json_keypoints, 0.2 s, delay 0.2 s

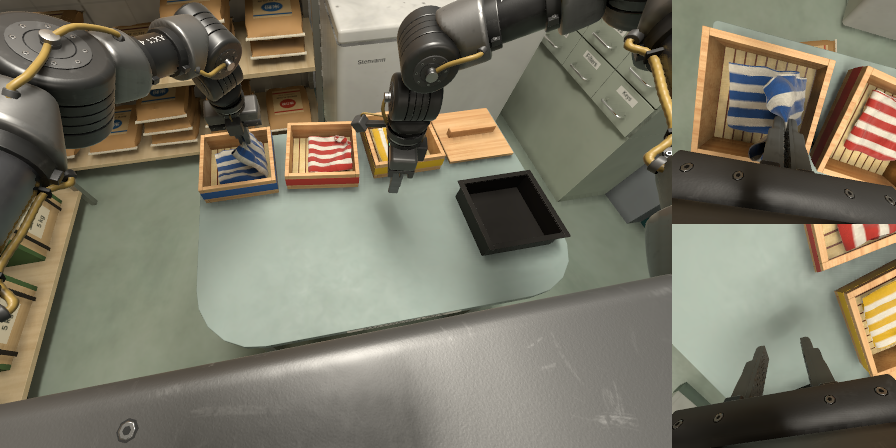R 499 -210 151, 0 -1 -100, 96 -26 0, 40. L 703 108 127, 20 0 -98, 0 -100 0, 3. Camera 115 -12 686, 48 -9 -87, -18 -98 0
{"right": {"points": [499.5, -209.2, 271.4, 470.5, -202.0, 151.4, 528.4, -217.8, 151.5]}, "left": {"points": [678.7, 108.6, 244.3, 703.0, 96.5, 126.8, 703.1, 119.9, 126.8]}}

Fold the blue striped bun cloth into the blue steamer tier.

{"right": {"points": [499.4, -209.0, 271.5, 470.5, -201.8, 151.4, 528.4, -217.7, 151.5]}, "left": {"points": [680.2, 132.6, 232.7, 704.6, 122.3, 115.2, 704.6, 142.3, 115.2]}}
